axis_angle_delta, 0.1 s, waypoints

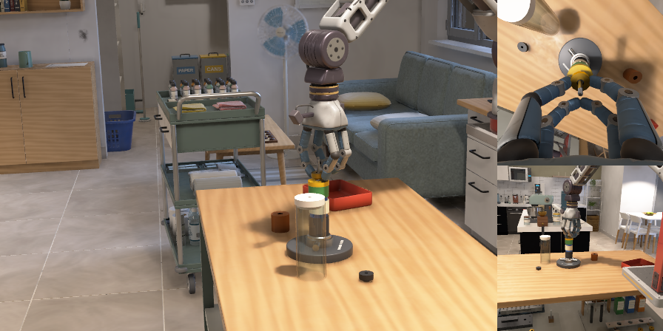R 776 299 177, 0 0 -100, 55 -83 0, 22, tips 18 -18 147, 18 20 147, -18 6 142, -18 -6 142. Camera 1114 1885 572, -11 -97 -23, -99 12 -3

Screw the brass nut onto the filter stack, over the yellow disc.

position: -0.1 1.8 -0.1; rotation: 0.00 0.00 -1.00 56.8; gripper: 0.8; thumb: 0.0 1.7 -0.7; index: 0.0 -2.5 -1.2; middle: 0.0 -1.0 -0.5; ring: 0.0 1.0 -0.5
